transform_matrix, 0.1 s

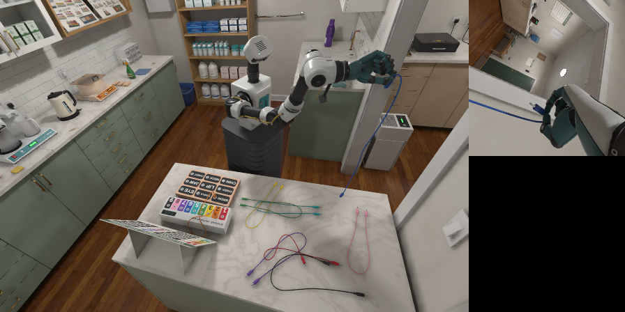R 698 -141 1580, 99 7 -7, -6 98 18, 0, tips 17 39 106, 20 53 108, 6 45 64, -10 43 57, -22 42 52. Base. Camera 842 -900 1898, -57 46 -68, 69 71 -9
matrix: -0.082 -0.058 0.995 0.698 0.173 0.982 0.071 -0.141 -0.982 0.178 -0.070 1.580; gripper: 0.000; thumb: 0.017 0.039 0.106; index: 0.020 0.053 0.108; middle: 0.006 0.045 0.064; ring: -0.010 0.043 0.057; little: -0.022 0.042 0.052
base: 0.000 0.000 0.000

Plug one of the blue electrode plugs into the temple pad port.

matrix: -0.082 -0.058 0.995 0.697 0.172 0.982 0.072 -0.140 -0.982 0.177 -0.071 1.580; thumb: 0.018 0.047 0.101; index: 0.021 0.045 0.103; middle: 0.006 0.045 0.063; ring: -0.011 0.043 0.057
